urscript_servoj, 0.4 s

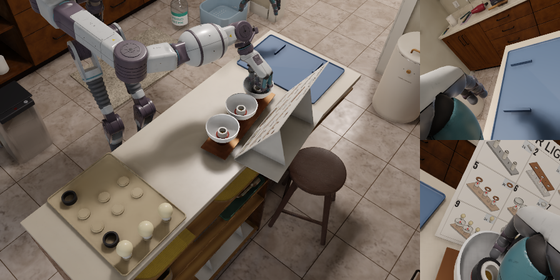R joints 103 -8 -94 79 46 -82 85, 688 356 90, 0 -1 -100, 100 10 0, 34, tips 24 20 153, 21 96 155, 9 54 92. L joints 119 119 -95 137 55 -77 66, 382 613 194, 0 0 -100, -71 -71 0, 119, tips 22 22 148, 30 -138 149, 6 -138 150. Torso joints 491. Camera 1557 -551 1267, -50 38 -78, 60 80 0
servoj([1.8026, -0.1339, -1.6355, 1.3799, 0.7983, -1.4328, 1.4908]) # right
rq_move(181) # right
set_thumb([0.024, 0.020, 0.153]) # right
set_index([0.021, 0.096, 0.155]) # right
set_middle([0.009, 0.054, 0.092]) # right
servoj([2.0726, 2.0833, -1.6559, 2.3913, 0.9653, -1.3427, 1.1487]) # left
rq_move(0) # left
set_thumb([0.022, 0.022, 0.148]) # left
set_index([0.030, -0.138, 0.149]) # left
set_middle([0.006, -0.138, 0.150]) # left
set_torso([0.491])

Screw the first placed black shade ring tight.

servoj([1.8031, -0.0653, -1.6316, 1.4323, 0.8294, -1.2506, 1.2520]) # right
rq_move(203) # right
set_thumb([0.022, 0.028, 0.153]) # right
set_index([0.022, 0.087, 0.155]) # right
servoj([2.0734, 2.0840, -1.6535, 2.3925, 0.9661, -1.3447, 1.1482]) # left
set_thumb([0.021, 0.022, 0.147]) # left
